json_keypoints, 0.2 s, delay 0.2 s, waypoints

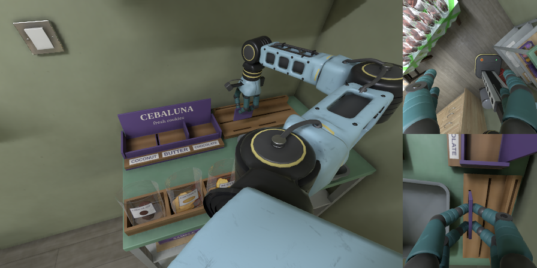R 210 -646 991, 1 -1 -100, 74 -67 1, 0, tips 19 -6 130, 19 9 131, -19 8 131, -19 -7 130. L 328 318 1221, 0 0 -100, 0 -100 0, 112, tips 19 66 131, 19 -66 131, -19 -66 131, -19 66 131. Base. Head -62 46. Camera 88 -72 1433, 33 -61 -72, -88 -47 0
{"right": {"points": [208.7, -644.4, 1110.5, 202.2, -639.1, 990.4, 217.0, -652.6, 990.7], "thumb": [18.5, -6.3, 130.2], "index": [18.6, 9.0, 130.6], "middle": [-18.6, 8.1, 131.0], "ring": [-18.6, -7.2, 130.4]}, "left": {"points": [328.8, 318.2, 1341.1, 328.5, 252.4, 1221.1, 328.5, 384.1, 1221.1], "thumb": [18.6, 66.1, 131.0], "index": [18.6, -66.1, 131.0], "middle": [-18.6, -66.1, 131.0], "ring": [-18.6, 66.1, 131.0]}, "base": [0.0, 0.0, 0.000], "head": [-1.081, 0.801]}

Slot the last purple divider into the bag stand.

{"right": {"points": [262.1, -595.9, 1123.4, 253.6, -597.7, 1003.3, 271.9, -605.9, 1003.8], "thumb": [18.5, 17.7, 115.2], "index": [18.6, -26.7, 103.7], "middle": [-18.6, -28.6, 103.0], "ring": [-18.6, 27.7, 103.6]}, "left": {"points": [329.0, 318.3, 1341.1, 328.7, 252.4, 1221.2, 328.8, 384.1, 1221.0]}}
